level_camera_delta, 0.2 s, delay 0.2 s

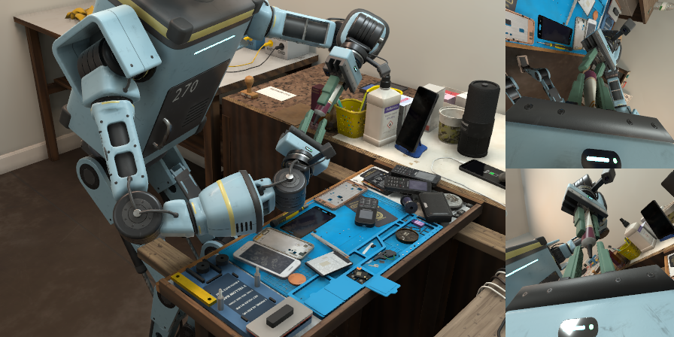R 143 547 1253, 32 -37 87, 82 57 -6, 27. L 166 518 1280, -48 63 -61, -37 -78 -51, 21. Base. Camera 1535, 0 47 88, 100 0 0

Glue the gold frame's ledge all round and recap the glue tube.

R500500501500500500496 L500500500500500500496
